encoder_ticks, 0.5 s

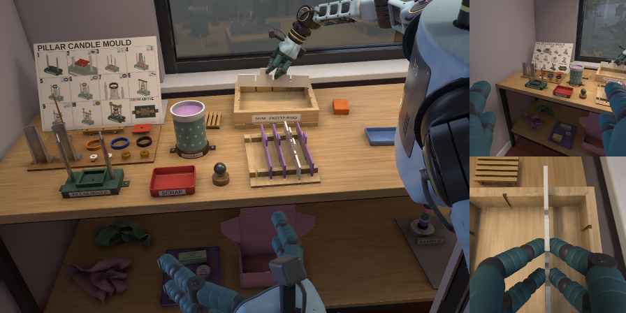R joints 58 81 -76 52 -55 53 -149, 485 -653 132, 53 12 -84, 25 -97 2, 0, tips 19 -8 130, 19 6 131, -19 6 131, -19 -8 131. L joints -28 19 67 129 124 -86 36, 316 356 349, 70 -71 -8, -72 -70 -3, 112, tips 19 66 131, 19 -66 131, -19 -66 131, -19 66 131. Torso joints 740. Base. Camera 211 628 677, 26 -78 -57, -96 -29 -5
2712,2975,1188,2637,1425,2647,350,0,19,-8,130,19,6,131,-19,6,131,-19,-8,131,1732,2264,2811,3519,3455,1074,2454,112,19,66,131,19,-66,131,-19,-66,131,-19,66,131,740,0,0,2048

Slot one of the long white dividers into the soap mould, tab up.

2689,2966,1185,2623,1451,2631,325,0,19,18,113,19,-32,97,-19,-32,97,-19,32,97,1732,2263,2811,3519,3455,1074,2453,112,19,66,131,19,-66,131,-19,-66,131,-19,66,131,740,0,0,2048
